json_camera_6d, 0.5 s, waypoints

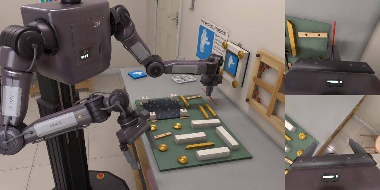R 8 204 846, 40 90 17, -56 39 -73, 110. L 381 -8 1444, -3 83 55, 96 -13 25, 3. Base. Camera 725, 1 -88 -47
{"right": {"position": [0.008, 0.204, 0.846], "rotation": [0.723, -0.200, -0.661, -0.560, 0.389, -0.731], "gripper": 0.110}, "left": {"position": [0.381, -0.008, 1.444], "rotation": [-0.281, -0.539, 0.794, 0.959, -0.130, 0.251], "gripper": 0.003}, "base": [0.000, 0.000, 0.000]}

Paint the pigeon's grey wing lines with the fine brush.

{"right": {"position": [0.008, 0.204, 0.846], "rotation": [0.723, -0.200, -0.661, -0.560, 0.388, -0.731], "gripper": 0.110}, "left": {"position": [0.329, -0.091, 1.544], "rotation": [-0.132, -0.717, 0.685, 0.990, -0.062, 0.125], "gripper": 0.000}, "base": [0.000, 0.000, 0.000]}
